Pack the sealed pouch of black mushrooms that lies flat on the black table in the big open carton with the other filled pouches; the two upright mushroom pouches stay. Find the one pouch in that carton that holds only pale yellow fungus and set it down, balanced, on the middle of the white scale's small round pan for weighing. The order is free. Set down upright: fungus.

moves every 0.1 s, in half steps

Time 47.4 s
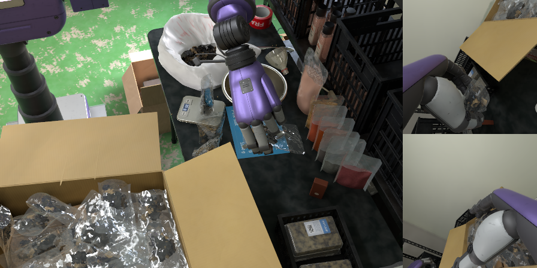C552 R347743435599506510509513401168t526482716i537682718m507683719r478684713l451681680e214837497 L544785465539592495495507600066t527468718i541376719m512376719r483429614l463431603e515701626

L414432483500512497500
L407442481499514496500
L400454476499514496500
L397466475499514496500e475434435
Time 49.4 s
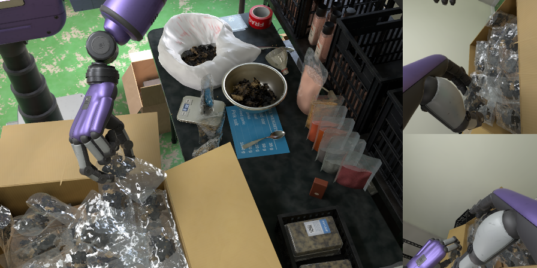C552 R347743435599506510509514401168t526482716i537682718m507683719r478684713l451681680e214837497 L433778433544580459564504577066t527468718i541376719m512376719r483429614l463431603e492667577

L414558477495532497500e496550413
L420568481495532497500e499562413
L424576482495532497500
L430578484495530497500
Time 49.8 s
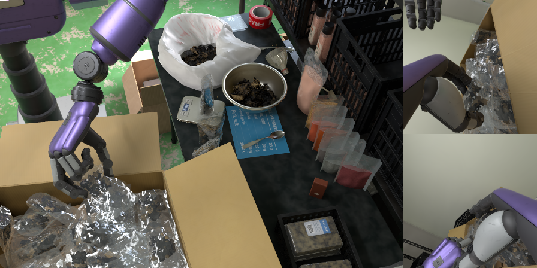C552 R347743435599506510509514401168t526482716i537682718m507683719r478684713l451681680e214837497 L415793427539577449579501562066t527468718i541376719m512376719r483429614l463431603e489674561

L449574488494524499500
L467566494496518501500
L485552497
L497536500
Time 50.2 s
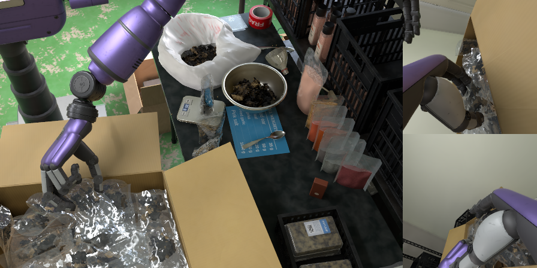C552 R347743435599506510509514401168t526482716i537682718m507683719r478684713l451681680e214837497 L407806425535575444585499552066t527468718i541376719m512376719r483429614l463431603e489685550

L501518502
hold
L501498502500502503500
L501498502
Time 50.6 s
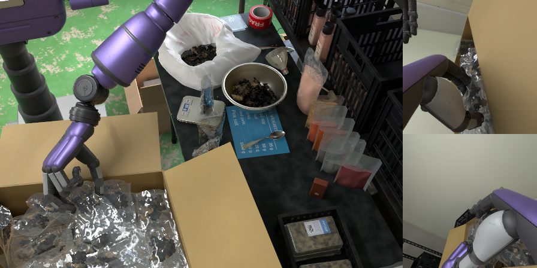C552 R347743435599506510509513401168t526482716i537682718m507683719r478684713l451681680e214837497 L406809424533575443586501552066t527468718i541376719m512376719r483429614l463431603e492689551

hold
hold
hold
hold
L500500500
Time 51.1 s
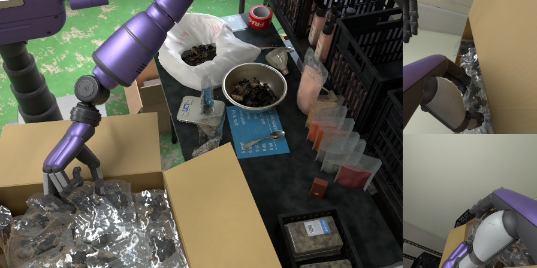C552 R347743435599506510509513401168t526482716i537682718m507683719r478684713l451681680e214837497 L407809424533575443586501551066t527468718i541376719m512376719r483429614l463431603e492689551

hold
hold
hold
hold
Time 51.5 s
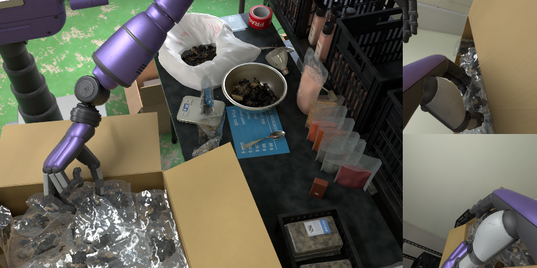C552 R347743435599506510509513401168t526482716i537682718m507683719r478684713l451681680e214837497 L407810424533575443586501551066t527468718i541376719m512376719r483429614l463431603e492689551

hold
hold
hold
hold
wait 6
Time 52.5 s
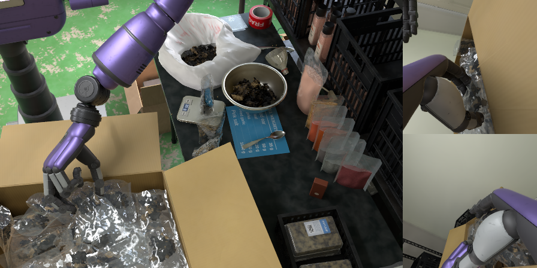C552 R347743435599506510509513401168t526482716i537682718m507683719r478684713l451681680e214837497 L407810424533575443586501551066t527468718i541376719m512376719r483429614l463431603e492689551

hold
hold
hold
hold
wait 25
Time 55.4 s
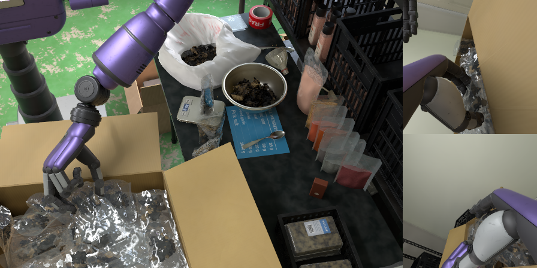C552 R347743435599506510509513401168t526482716i537682718m507683719r478684713l451681680e214837497 L407810424533575443586501551066t527468718i541376719m512376719r483429614l463431603e492689551

hold
hold
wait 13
L499494506i500499500
L502490509t500499500i500498500m500499500r499500501
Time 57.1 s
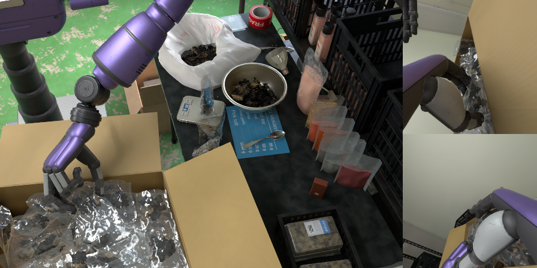C552 R347743435599506510509513401168t526482716i537682718m507683719r478684713l451681680e214837497 L407809424533575443586501551066t527468718i541375719m512376719r483429614l463431603e492689551

L503490510t500504500i500491500m500491500l500500501
L506492508500500497500t500501500i500494500m499493500r500500502
L508492506t500509500i500488500m499487500
L508492506502500496500t500502500i500496500m500496500e486490486
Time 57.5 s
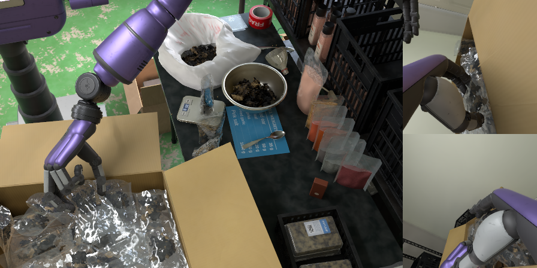C552 R347743435599506510509513401168t526482716i537682718m507683719r478684713l451681680e214837497 L408808425533575443586501551080t527471718i541366719m511365719r483429616l462432604e492687553

L509492508t500509500i500490500m500490500
L509492508502500496500t500503500i500497500m500498500
L509492508505500496500t500510500i500490500m500490500
L506488508t500503500i500497500m500498500
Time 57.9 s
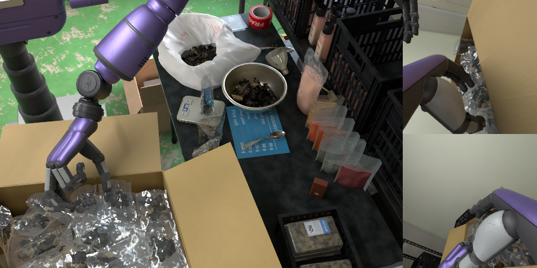C552 R347743435599506510509513401168t526482716i537682718m507683719r478684713l451681680e214837497 L410807427535575444586498550093t526478718i541358719m511358719r483429616l463432604e491684554

L505476509t500510500i500491500m500491500
L505464509t500503500i500497500m500497500
L502454509t500510500i500490500m500490500
L499450511500498500500t500503500i500497500m500497500
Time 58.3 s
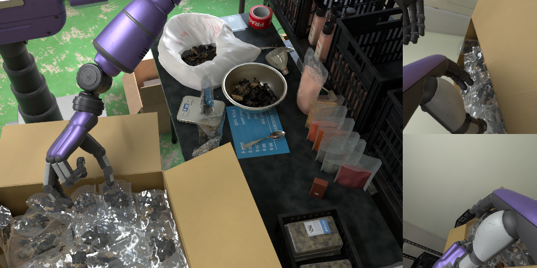C552 R347743435599506510509513401168t526482716i537682718m507683719r478684713l451681680e214837497 L411801428535575444586498550110t526486718i541350719m511350719r483429616l463432604e490677558

L499444514498498501500t500510500i500490500m500490500
L495432517t500504500i500497500m500496500
L489416522500500503500t500511500i500490500m500489500e466438522
L482406525500498503500t500504500i500496500m500496500
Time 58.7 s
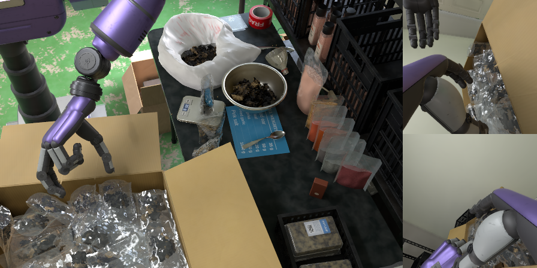C552 R347743435599506510509513401168t526482716i537682718m507683719r478684713l451681680e214837497 L410786431533575443587500550131t526497718i542340720m511339719r483429616l463432604e488668567

L480410526500498503500t500508500i500491500m500492500
L482420522i500495500
L488442517500498500500t500505500i500495500m500495500
L492462512
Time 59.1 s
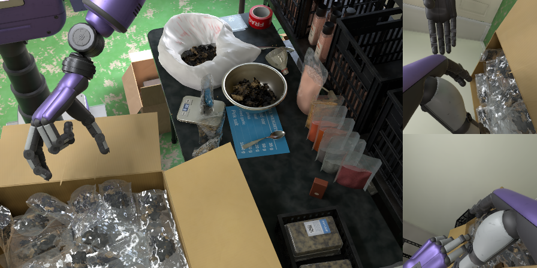C552 R346743435599506510509513401168t526482716i537682718m507683719r478684713l451681680e214837497 L406769435531575442587503550148t526505718i542331720m511331720r483429616l463432604e482655577

L496484508
hold
L498500501
L498498501
